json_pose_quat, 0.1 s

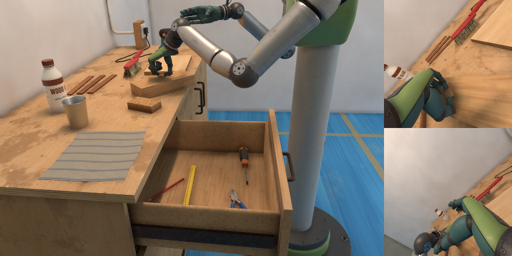R 471 -155 483, 45 89 -4, 89 -45 3, 96, tips 15 -12 123, 21 106 124, 4 106 125, -13 107 122, -28 104 102. L 612 -14 262, 2 4 -100, -96 29 0, 12, tips 17 -28 107, 18 -63 108, 6 -45 63, -10 -42 56, -22 -42 51. Camera 395 1205 646, 8 -89 -45, -100 -6 -5
{"right": {"position": [0.471, -0.155, 0.483], "rotation": [0.356, -0.607, -0.386, -0.596], "gripper": 0.096, "thumb": [0.015, -0.012, 0.123], "index": [0.021, 0.106, 0.124], "middle": [0.004, 0.106, 0.125], "ring": [-0.013, 0.107, 0.122], "little": [-0.028, 0.104, 0.102]}, "left": {"position": [0.612, -0.014, 0.262], "rotation": [0.017, -0.594, 0.804, 0.010], "gripper": 0.012, "thumb": [0.017, -0.028, 0.107], "index": [0.018, -0.063, 0.108], "middle": [0.006, -0.045, 0.063], "ring": [-0.010, -0.042, 0.056], "little": [-0.022, -0.042, 0.051]}}

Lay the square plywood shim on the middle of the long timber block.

{"left": {"position": [0.613, -0.013, 0.260], "gripper": 0.000, "thumb": [0.017, -0.033, 0.105], "index": [0.019, -0.057, 0.105], "middle": [0.006, -0.044, 0.062], "ring": [-0.011, -0.042, 0.057], "little": [-0.022, -0.042, 0.050]}}
